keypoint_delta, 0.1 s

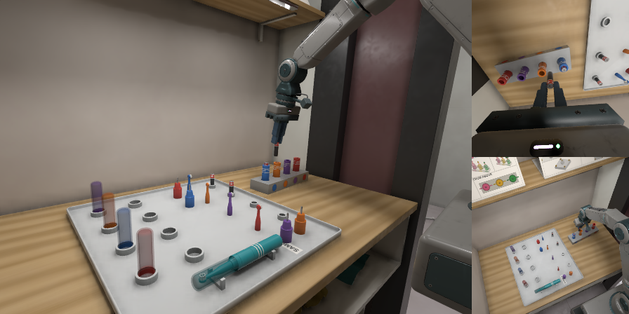R 144 112 839, -13 98 16, -80 -1 -60, 12. Base. Camera 284, 1 21 98, 100 -3 0

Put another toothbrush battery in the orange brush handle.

R510508523491500494510500509 B500500500
